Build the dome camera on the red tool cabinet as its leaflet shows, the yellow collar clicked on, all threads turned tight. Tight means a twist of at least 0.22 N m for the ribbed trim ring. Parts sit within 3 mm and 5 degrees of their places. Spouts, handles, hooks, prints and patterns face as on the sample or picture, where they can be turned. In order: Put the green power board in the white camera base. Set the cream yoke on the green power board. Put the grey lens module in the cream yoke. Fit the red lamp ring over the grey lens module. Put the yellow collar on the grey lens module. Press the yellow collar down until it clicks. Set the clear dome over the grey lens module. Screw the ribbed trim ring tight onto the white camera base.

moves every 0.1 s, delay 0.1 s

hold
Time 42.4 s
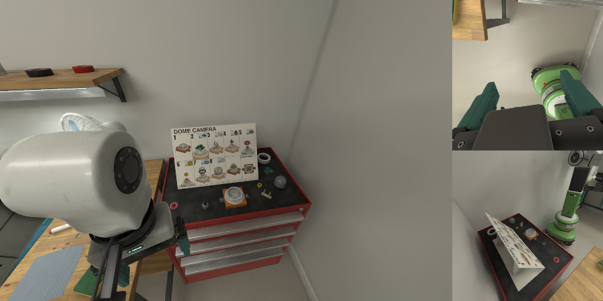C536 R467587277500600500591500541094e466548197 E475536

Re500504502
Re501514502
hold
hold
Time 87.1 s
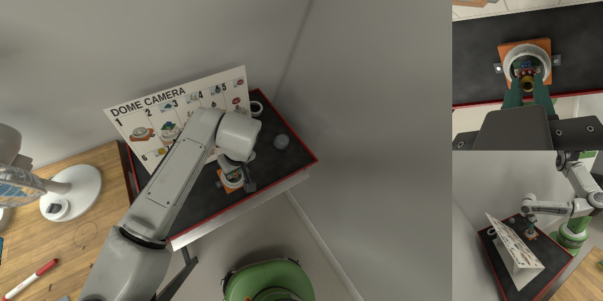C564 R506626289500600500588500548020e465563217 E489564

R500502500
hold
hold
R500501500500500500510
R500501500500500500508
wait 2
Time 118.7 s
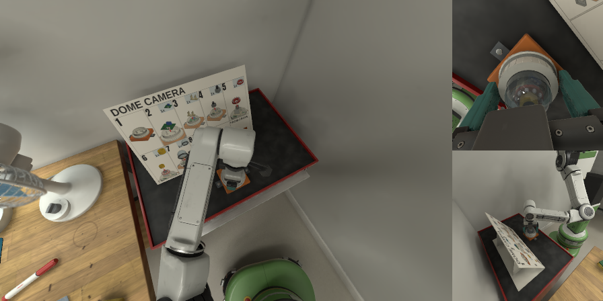C564 R506637289500600500510500600090e481589211 E489564

R500500500500480500500
hold
hold
R500499499500500500485e497497500
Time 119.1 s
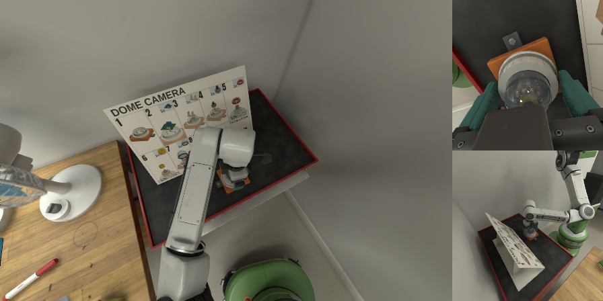C564 R506637289500600500476500597090e481588211 E489564

hold
R500500500
hold
hold
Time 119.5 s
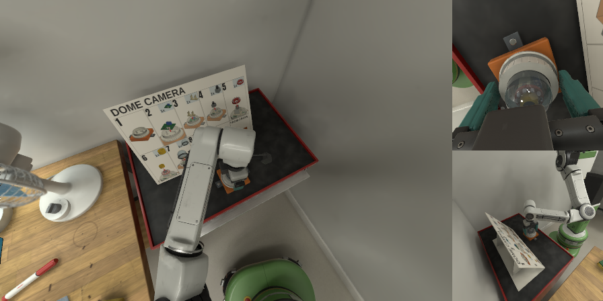C564 R506637289500600500476500597090e480588211 E489564

hold
hold
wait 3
R500499499500514500500
R500499499500529500500
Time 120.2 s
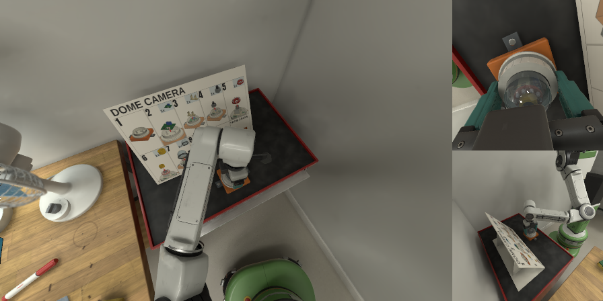C564 R506637289500600500476500597080e480588211 E489564

R500499499500542500500
R500499499500550500500e481473506
R500499499500554500500
R500499499500556500500
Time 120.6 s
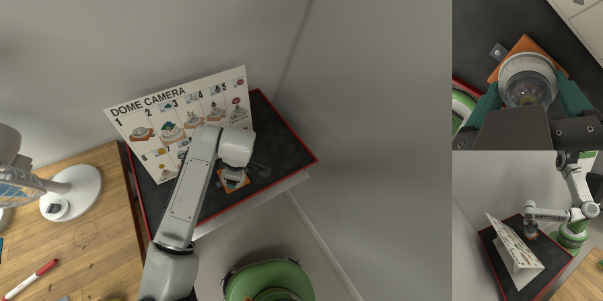C564 R506637289500600500531500595080e474580213 E489564

R500499499500556500500e484471510
R500499499500556500500
R500499499500556500500
R500499499500556500500
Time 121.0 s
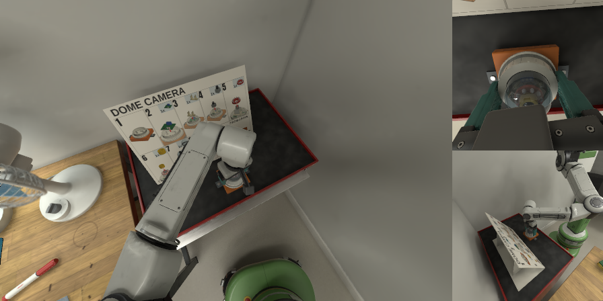C564 R506637289500600500590500543080e467568217 E489564

R500499499500555500500e490473512
R500499499500555500500
R500499499500556500500
R500499499500556500500
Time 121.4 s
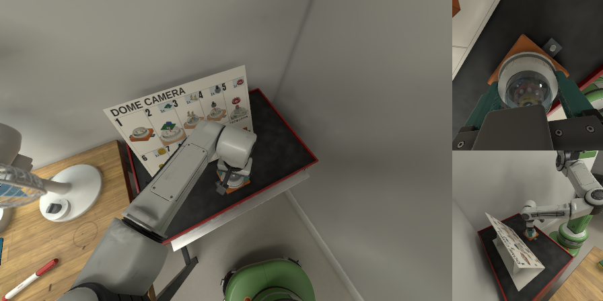C564 R506637289500600500594500465080e463558221 E489564

R500499499500556500500e495476514
R500499499500556500500
R500499499500556500500
R500499499500556501500
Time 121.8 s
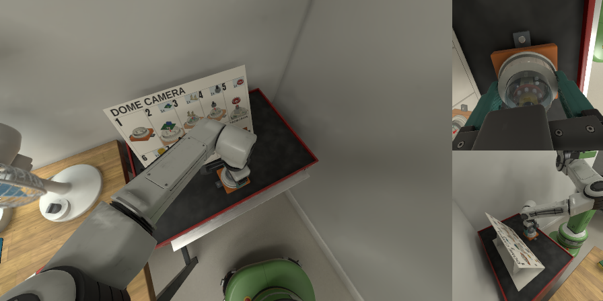C564 R506637289501600500538500408080e461548226 E489564

R500499499500555501500e499491506
R500499499500555500500
R500499499500556500500e500501498
R500499499500556500500e500500499
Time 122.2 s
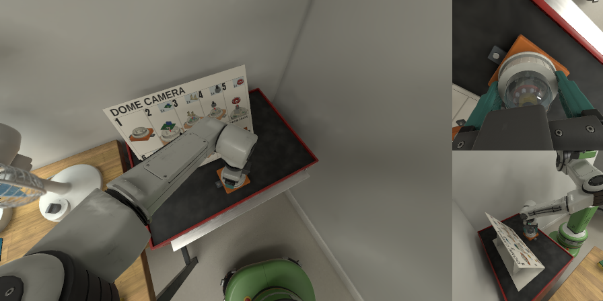C564 R506637289500600500460500408080e461543230 E489564

R500499499500556500500e500503497
R500499499500556500500e500499500
R500499499500555500500e500498501
R500499499500554500500e500498501
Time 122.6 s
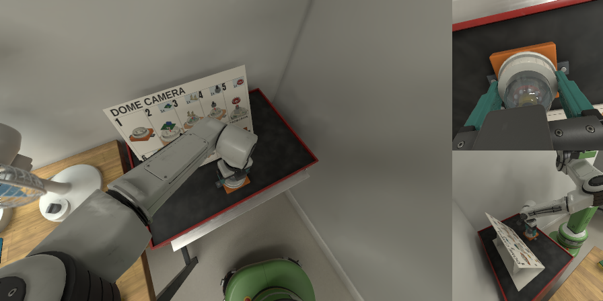C564 R506638289500600500406500467080e461544229 E489564

R500499499500547500500e500498501
R500499499500536500510e500499500
R500499499500521500500
hold
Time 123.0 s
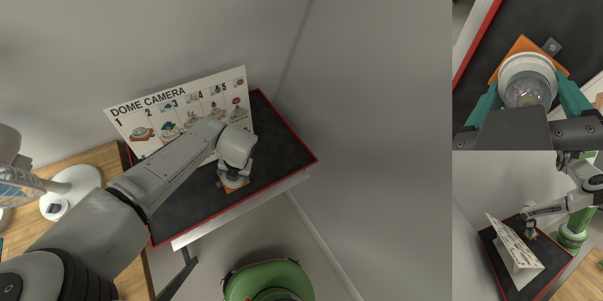C564 R506638289500600500405500533080e461543230 E489564

hold
hold
hold
R500500500500498500500
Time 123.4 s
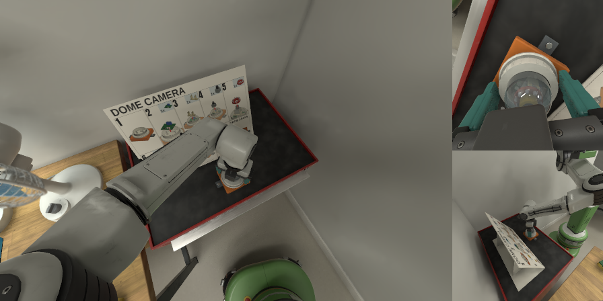C564 R506637289500600500408500539090e461543230 E489564

R500500500500488500500
R500500500500476500500
R500499500500464500500
R500500500500456500500
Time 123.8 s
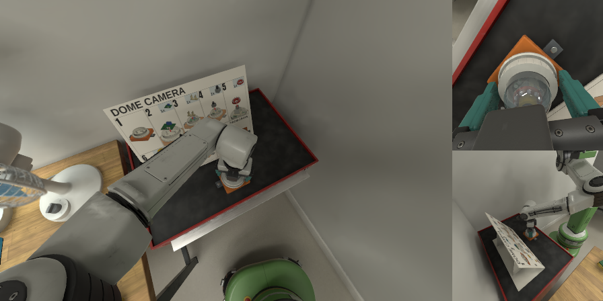C564 R506638289500600500401500515090e461545228 E489564

R501500500500452500500
R500500500500451500500
R501499500500451500500
R500500500500451500500
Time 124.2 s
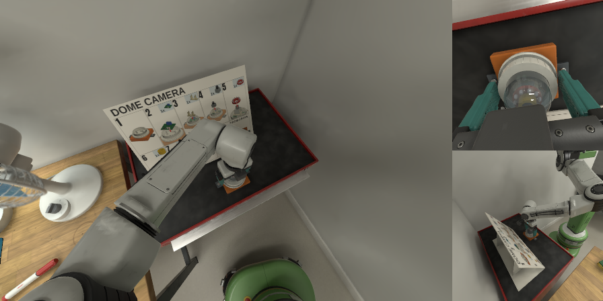C564 R506638289500600500415500448090e462552224 E489564

R500500500500451500500
R500500500500451501500
R500499500500451501500
R500500500500453500500
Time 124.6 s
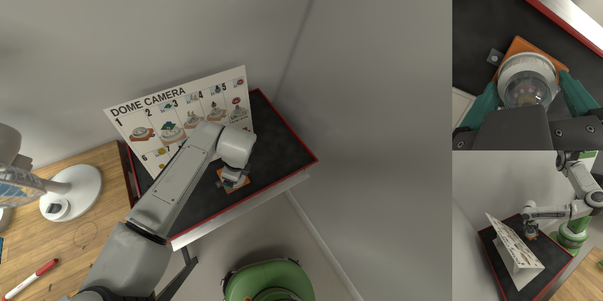C564 R506637289500600500471500404090e464561219 E489564

R500500499500459500500
R500500500500468500500
R501500500500482500500
R500500500
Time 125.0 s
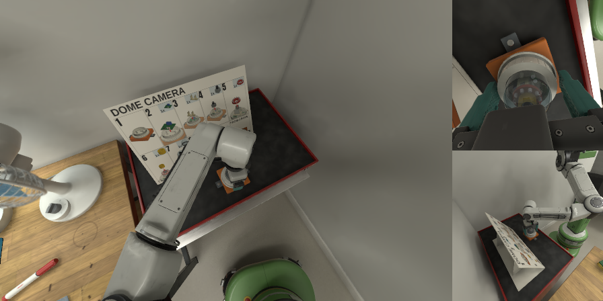C564 R506637289500600500525500403090e468569216 E489564

hold
R500499500500500500485
hold
hold
hold
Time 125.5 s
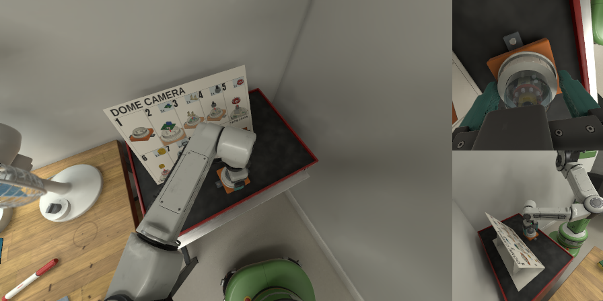C564 R506637289500600500527500404089e468570216 E489564

hold
hold
R500500499499503500500
R500500499499512500500
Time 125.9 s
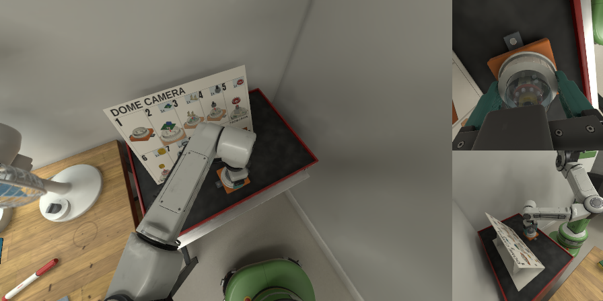C564 R506637289500600500527500404080e468570216 E489564

R500500499499524500500
R500500499499536500500
R500500499499544500500
R500500499500548500500
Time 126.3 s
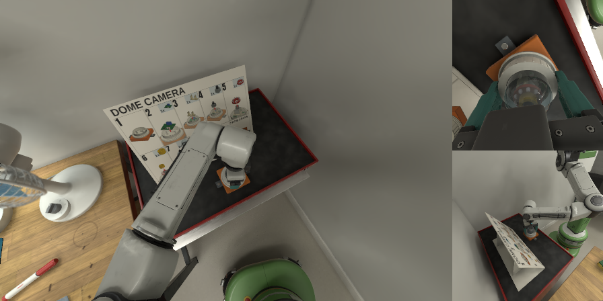C564 R506637289500600500495500400080e466566217 E489564

R500500499500549500500
R500500499500549500500
R500500499500549501500
R500500499500548501500
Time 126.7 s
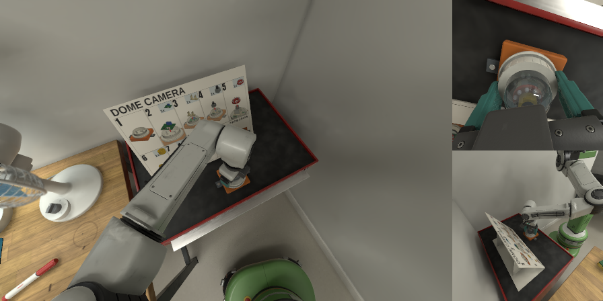C564 R506637289500600500431500428080e463557222 E489564

R500500499500547500500
R500500499499541500500
R500500499499532500500
R500500499500518500500
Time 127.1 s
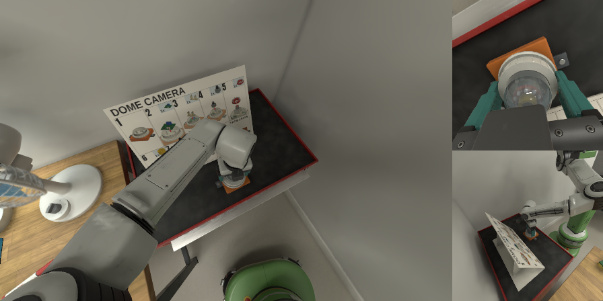C564 R506638289500600500401500486080e461549226 E489564

hold
hold
R500500499500503501510
hold
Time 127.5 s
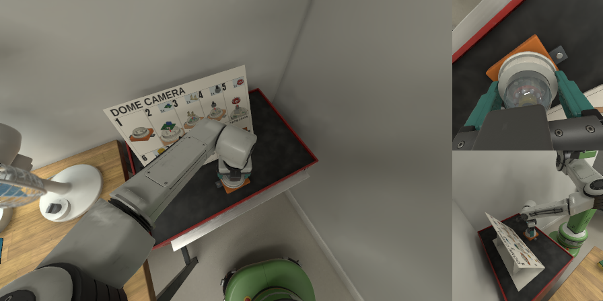C564 R506638289500600500400500499080e461548227 E489564

hold
hold
hold
hold
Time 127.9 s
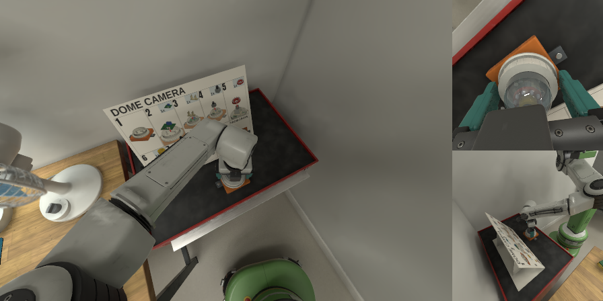C564 R506638289500600500400500501090e461548227 E489564

R500498500
R500490500
R500479500
R500465500e497486494
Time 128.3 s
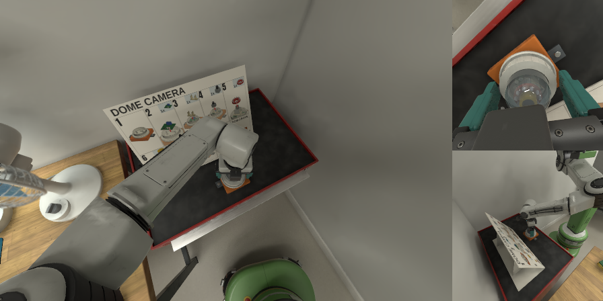C564 R506635289499600500400499502090e461547227 E489564

R501454499e497493486
R504452492e498500480
R508458484e498498480
R511466478e499496482
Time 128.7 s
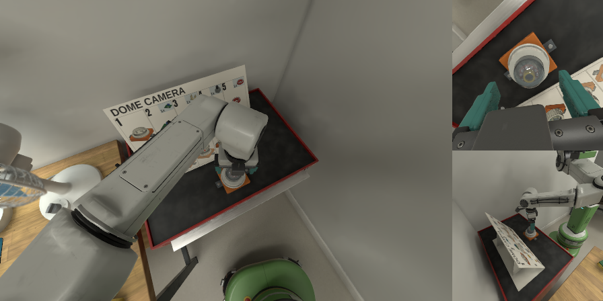C564 R507616287500600501400500502090e460543221 E489564

R511473478e499494485
R506483486
R502492496
hold
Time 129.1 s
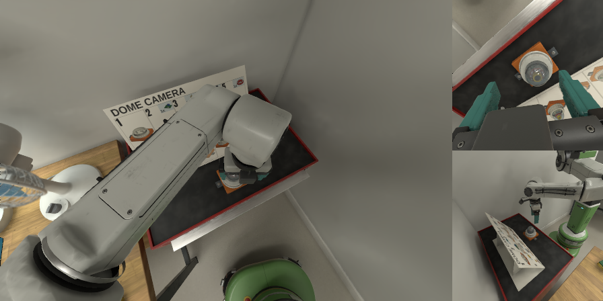C564 R510607280499600501400499502090e459541215 E489564

hold
R500500500
hold
hold
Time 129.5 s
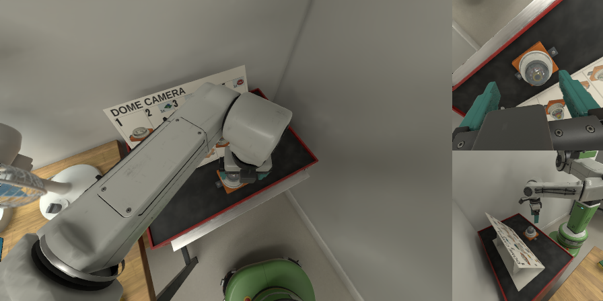C564 R510607280499600500400499502090e459540215 E489564

hold
hold
hold
hold
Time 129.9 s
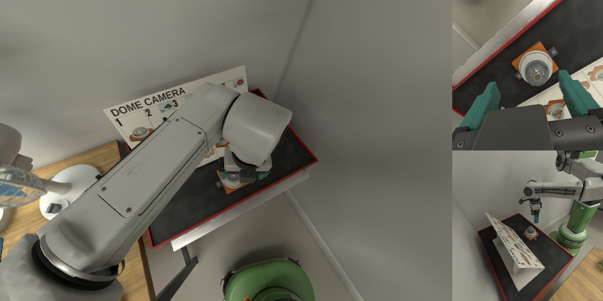C564 R510607280499600500400499502090e459540215 E489564

done
